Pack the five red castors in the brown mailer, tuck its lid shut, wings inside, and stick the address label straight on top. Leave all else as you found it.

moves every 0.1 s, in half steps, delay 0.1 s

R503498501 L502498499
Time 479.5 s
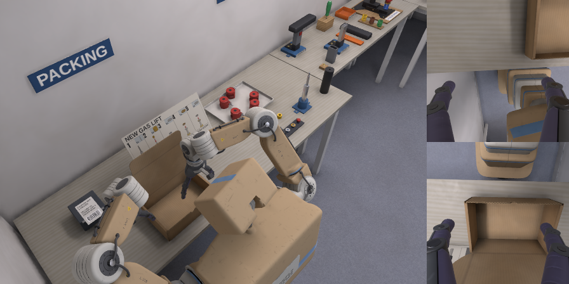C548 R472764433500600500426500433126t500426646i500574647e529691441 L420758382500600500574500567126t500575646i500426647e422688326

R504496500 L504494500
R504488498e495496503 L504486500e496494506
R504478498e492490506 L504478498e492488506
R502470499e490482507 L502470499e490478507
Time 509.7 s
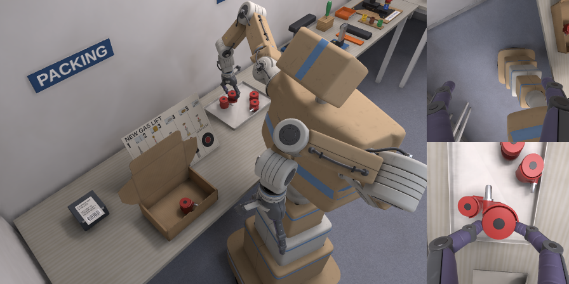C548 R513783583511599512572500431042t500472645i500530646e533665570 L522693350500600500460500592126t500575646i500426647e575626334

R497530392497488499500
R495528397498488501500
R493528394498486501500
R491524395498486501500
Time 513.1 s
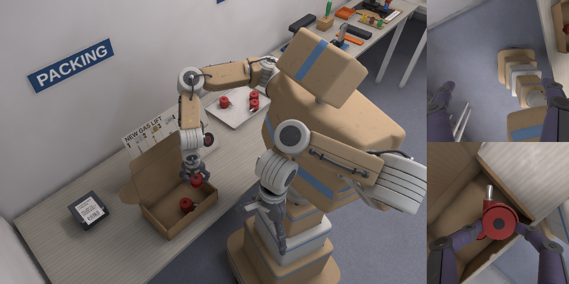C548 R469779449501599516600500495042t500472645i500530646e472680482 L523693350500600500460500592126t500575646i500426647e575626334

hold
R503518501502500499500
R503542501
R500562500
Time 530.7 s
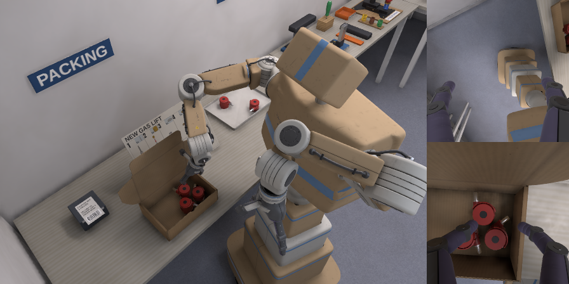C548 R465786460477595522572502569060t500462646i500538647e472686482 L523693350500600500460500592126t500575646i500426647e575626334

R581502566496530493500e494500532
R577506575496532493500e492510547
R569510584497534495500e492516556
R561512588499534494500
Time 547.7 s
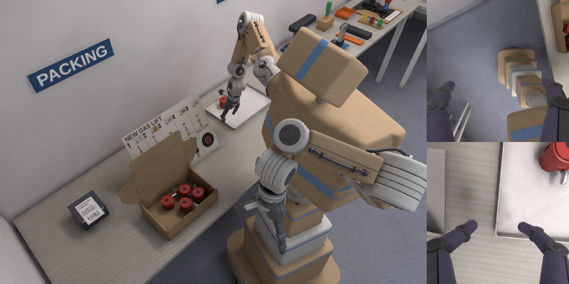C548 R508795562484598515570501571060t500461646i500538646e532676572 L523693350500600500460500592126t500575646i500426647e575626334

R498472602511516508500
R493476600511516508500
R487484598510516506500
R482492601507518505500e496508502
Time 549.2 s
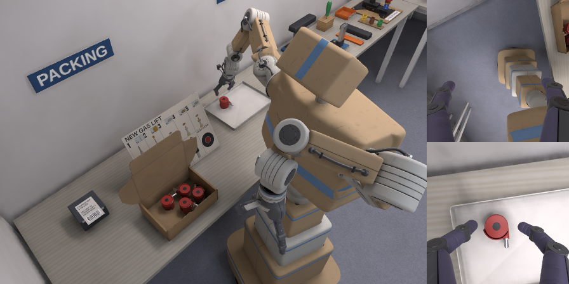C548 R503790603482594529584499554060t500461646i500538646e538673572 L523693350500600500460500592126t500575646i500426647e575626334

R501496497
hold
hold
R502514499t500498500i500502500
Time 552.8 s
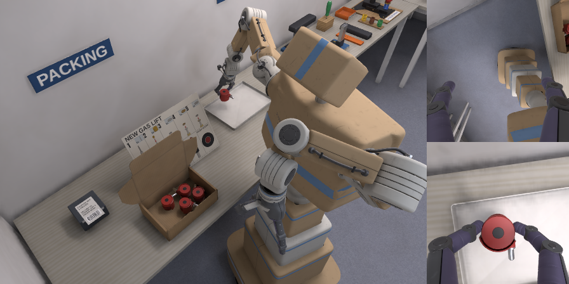C548 R503787602482594529584500554041t500471645i500529646e537669571 L523693350500600500460500592126t500575646i500426647e575626334

R541496418495476496500e518482495
R532522408495478496500e501508502
R519532401496480497500e485524505
R506530398498482496500e477530507
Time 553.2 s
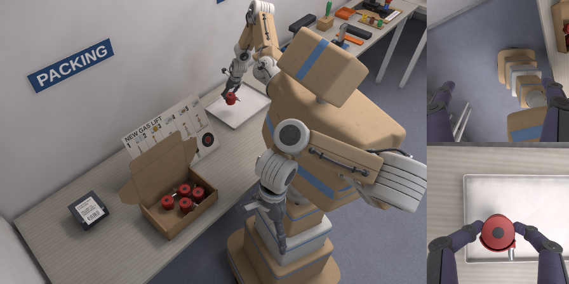C548 R511785585480595524574498567041t500471645i500529646e542664570 L523693350500600500460500592126t500575646i500426647e575626334

R498526395498482496500
R493524394496482497500
R489522395497482499500
R485520395497484499500
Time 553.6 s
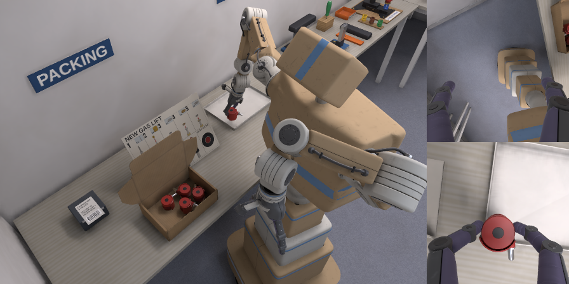C548 R510792562479596520564498577041t500471645i500529646e534672571 L522693350500600500460500592126t500575646i500426647e575626334

R481516397497484499500
R480514395497484499500
R480512395498484496500
R480510394498482496500
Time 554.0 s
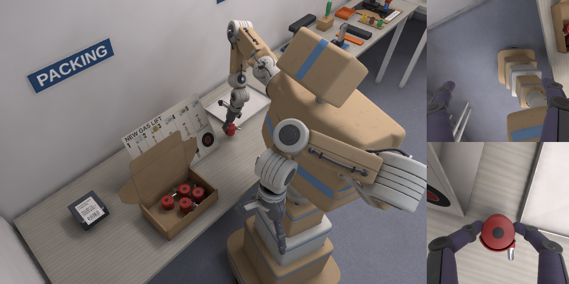C548 R506797539478596516554499584041t500471645i500529646e519685569 L522693350500600500460500592126t500575646i500426647e575626334

R476506396497482499500
R474502396499482498500
R471496398499482498500
R464490399500482500500e387534340
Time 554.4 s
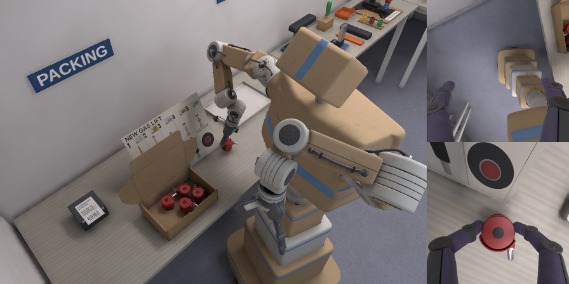C548 R501799516478597511542500591041t500471645i500529646e496702553 L522693350500600500460500592126t500575646i500426647e575626334

R469486404503482501500e401500337
R466478403503478501500e423468344
R469468404500476500500e448444367
R470460410500476500500
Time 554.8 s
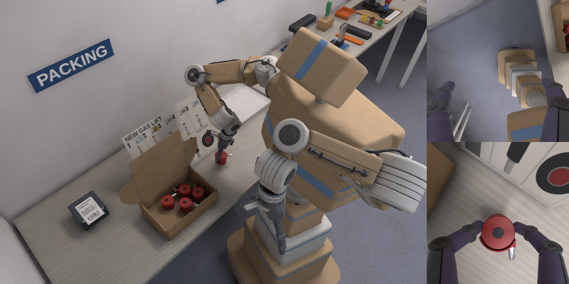C548 R492796493475597506527500596041t500471645i500529646e475704520 L522693350500600500460500592126t500575646i500426647e575626334

R468448411498472501500e480434425
R467442418498472501500e489426443
R464430424498468501500
R463426431499466503500
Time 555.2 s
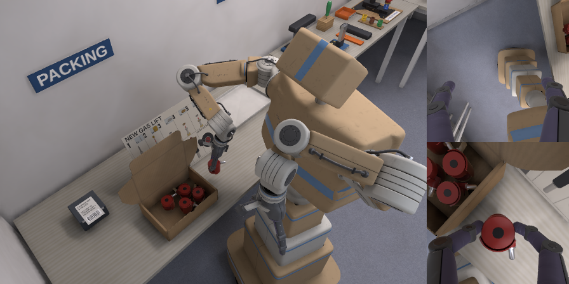C548 R485786474474597501507501600041t500471645i500529646e470689502 L523693350500600500460500592126t500575646i500426647e575626334

R454428436499466503500
R445434436497466504500
R435452434498468505500
R430474433498470505500
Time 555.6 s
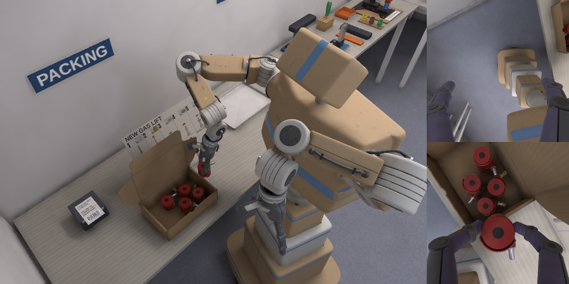C548 R474771459473596493481502598041t500471645i500529646e470676502 L523693350500600500460500592126t500575646i500426647e575626334

R426494430498474505500
R426508430498478505500
R428520429498482505500
R429528431498486505500
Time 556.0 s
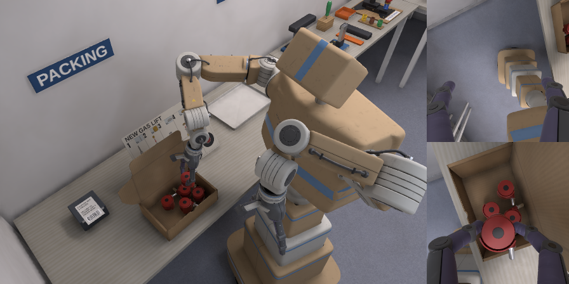C548 R457769443472595487462501592041t500471645i500529646e470677498 L522693350500600500460500592126t500575646i500426647e575626334

R432534432500486504500
R438534435499488503500
R449528448497490504500
R468518467498494505500
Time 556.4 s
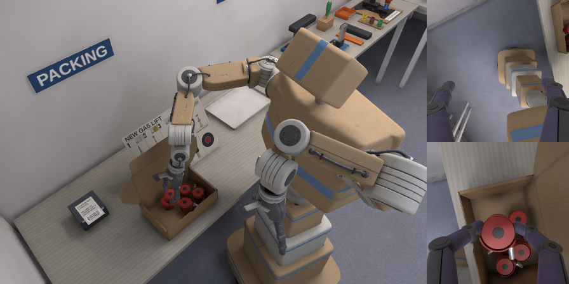C548 R442776427472595484452500588041t500471645i500529646e471684485 L523693350500600500460500592126t500575646i500426647e575626334

R484508486
R496502497
hold
R504498503
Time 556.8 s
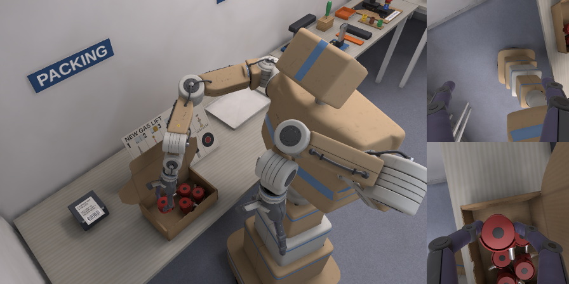C548 R437779422470594483450500586041t500471645i500529646e472686480 L523693350500600500460500592126t500575646i500426647e575626334

R504500503
R504520503
R504542503
R502562504
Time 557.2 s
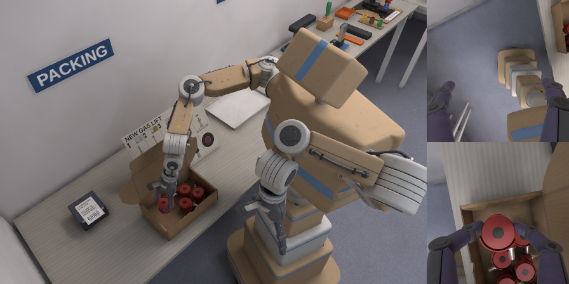C548 R437781422470594483450500586041t500471645i500529646e473688479 L523693350500600500460500592126t500575646i500426647e575626334

R502574504
R504570503
R502560504
R504544503
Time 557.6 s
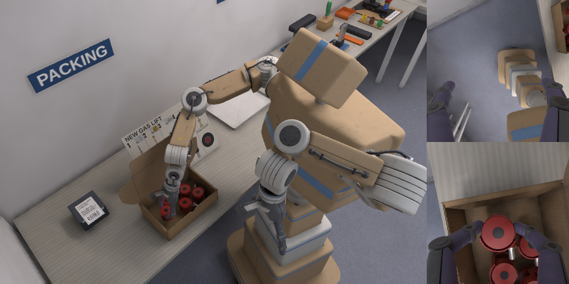C548 R437796422471594483450500586041t500471645i500529646e475698476 L523693350500600500460500592126t500575646i500426647e575626334

R504530503
R503512501
hold
R502498504
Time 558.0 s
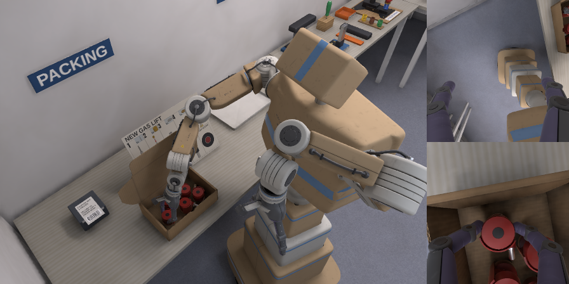C548 R437804422470594483450500586041t500471645i500529646e477704474 L523693350500600500460500592126t500575646i500426647e575626334

hold
hold
hold
R502496504
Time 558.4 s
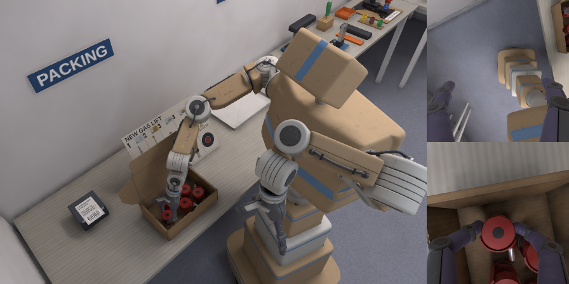C548 R437804422470594483450500586041t500471645i500529646e477704474 L523693350500600500460500592126t500575646i500426647e575626334

R503496505
hold
hold
hold
Rt500511497i500483495 L495504503499492503500t500488500i500512500e494498505
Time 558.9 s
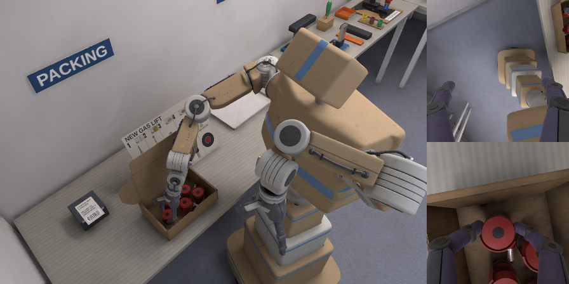C548 R437804423470594483450500586041t500471645i500529646e477704475 L523693350500600500460500592126t500575646i500426647e575626334

Rt500499500i500499500 L487512505499482503500e493498508
Rt500498500i500502500 L483516506500476504500t500489500i500511500e490500507
R503492501t500496500i500504500 L479518508500474504500t500493499i500510499e487502505
R503470501t500493500i500507500 L477522507498470505500t500494500i500511500e479508502
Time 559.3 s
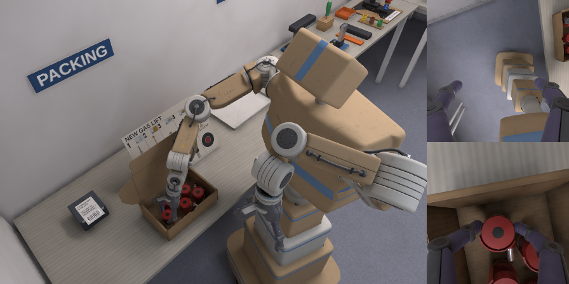C548 R437804423470594483450500586045t500469646i500531646e477704475 L520696350498600500450500587108t500563646i500438647e575626335

R502444504t500493500i500507500 L474524506499468507500t500495500i500511500
R503420505499504498500i500505500 L474524506499468507500t500494500i500512500
R505404506498510496500i500502500 L474522506501466506500t500493500i500512500
R513406512495526494500 L473522509501466506500t500492500i500510500
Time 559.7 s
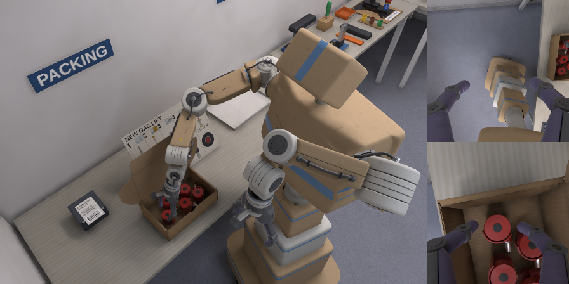C548 R437794423470594483451500587059t500462646i500538646e474696478 L514701351495600498431498572088t500555646i500451647e570628334

R520420517491542491500 L473524509499466507500t500492500i500505500
R521428519487550488500 L472524507500466509500t500492500i500503500
R522432520487552488500 L474524506502468508500t500492500
R523434520489552488500 L474524506502468508500t500501500i500507499
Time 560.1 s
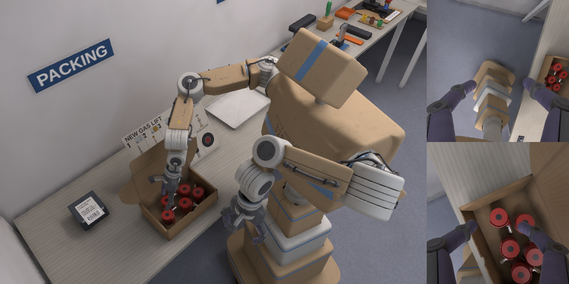C548 R440776426471594484476509597060t500461646i500538646e471686485 L507707353491599496415494552069t500545646i500460647e565631334

R523436520489554488500 L474524506502468508500t500491499i500520497
R523436520488554490500e500466509 L474522506504468507500t500496500i500505500
R522434518488552490500e503450510 L474524506504468507500t500498500i500494501
R523434520490552489500e506444504 L474524506502466508500t500502500
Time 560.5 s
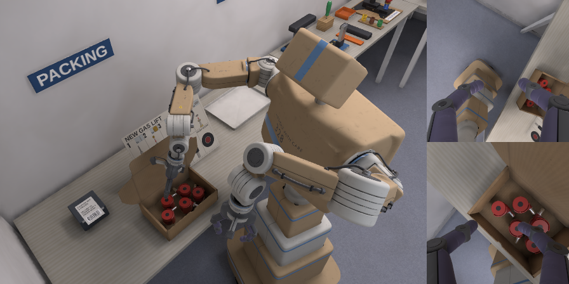C548 R445762430472595486516519597060t500461646i500538646e471679490 L500713354487599496405489529049t500538646i500472645e559635334

R523436520490554489500e511436503 L474524506502466508500
R523436520490554489500e514434506 L474524506505468509500
R523432520488554490500e516438510 L474524506505468509500
R522434518489552492500e518442509 L474522506504468507500
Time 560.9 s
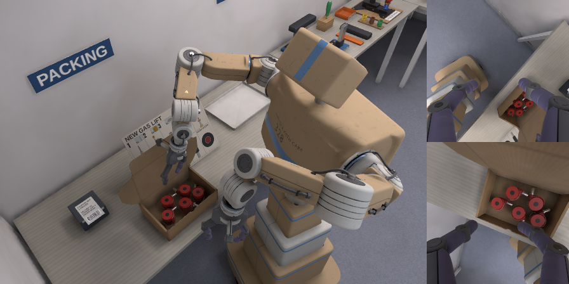C548 R449748434474596488554524581060t500461646i500538646e473665492 L494719355483598494402483504061t500539646i500462647e554640334

R522434518491554491500e523438506 L474522506505468509500
R522438518491552491500e525442505 L476520506505472509500
R522440516492548493500e527446509 L479518504504476507500
R518452513493538495500e525454505 L486514503503480505500
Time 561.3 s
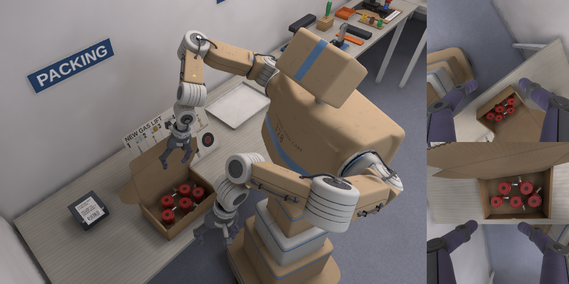C548 R454734438475596491582526551060t500461646i500538646e478652495 L487724356479597493405478480062t500540646i500461647e549644335

R512468510495526496500e521468501 L490510503502486504500
R507482505498514496500e512484496 L496502502502492504500
L501498502
hold
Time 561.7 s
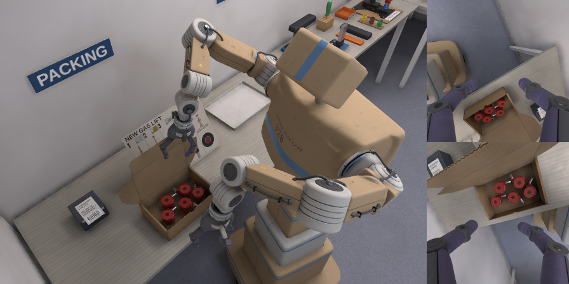C548 R456727440477597492592525531060t500461646i500538646e482644497 L484727357477597492408476469062t500540646i500461647e547646336

hold
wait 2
L504496500
L507496501
hold
